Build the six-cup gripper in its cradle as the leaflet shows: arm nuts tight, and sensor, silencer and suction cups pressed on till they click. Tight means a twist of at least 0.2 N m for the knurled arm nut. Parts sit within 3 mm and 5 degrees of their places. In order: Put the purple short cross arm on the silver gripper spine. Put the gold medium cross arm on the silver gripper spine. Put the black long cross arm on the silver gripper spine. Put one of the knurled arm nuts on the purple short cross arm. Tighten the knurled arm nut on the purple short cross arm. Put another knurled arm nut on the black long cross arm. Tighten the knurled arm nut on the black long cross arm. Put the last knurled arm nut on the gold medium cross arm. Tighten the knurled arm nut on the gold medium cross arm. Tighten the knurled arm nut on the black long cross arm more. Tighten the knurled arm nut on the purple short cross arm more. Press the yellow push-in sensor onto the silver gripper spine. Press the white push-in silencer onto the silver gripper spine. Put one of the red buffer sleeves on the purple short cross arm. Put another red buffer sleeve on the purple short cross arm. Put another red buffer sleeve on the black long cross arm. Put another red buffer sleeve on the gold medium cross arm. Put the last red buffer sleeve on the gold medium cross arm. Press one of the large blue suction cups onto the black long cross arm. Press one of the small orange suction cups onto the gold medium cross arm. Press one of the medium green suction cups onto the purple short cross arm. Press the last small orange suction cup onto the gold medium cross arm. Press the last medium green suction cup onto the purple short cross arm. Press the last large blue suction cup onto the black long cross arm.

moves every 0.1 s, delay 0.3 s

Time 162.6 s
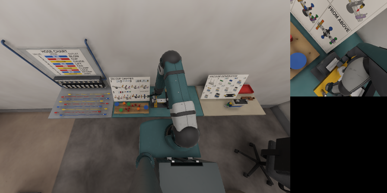C561 R521729364506591458487543590031t515516624i515581626m507543574e528582345 E500562

R511500499501503500500
R511500497500503500500
R511500496499503500500i500496499
R512500493499503500500
R511500489500503500500i500493499
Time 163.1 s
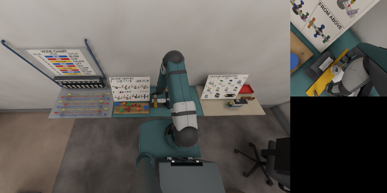C561 R526729366504591458491542590032t515516624i515582626m507543574e532582346 E500562

R510500485500502500500i500492500
R505500484
R496500486499498500500i501494500
R490500491500497500500i500501500
R487501496500496500500i500503500
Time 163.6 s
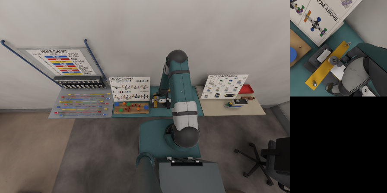C561 R531729361502591458495542591029t515515624i515575625m507543574e535581346 E500562

R490500499
R495500500
R498501501500499500500i500505501
hold
Ri500506501
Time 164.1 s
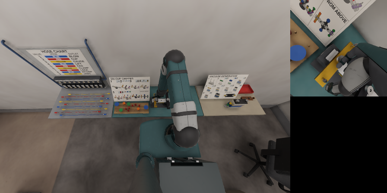C561 R526728358504591458491542590028t515516624i515574625m507543574e532581346 E500562

Ri500507500
R496501501i501508500
R492501503500498500500
R489501506500497500500i501509501
R490501509
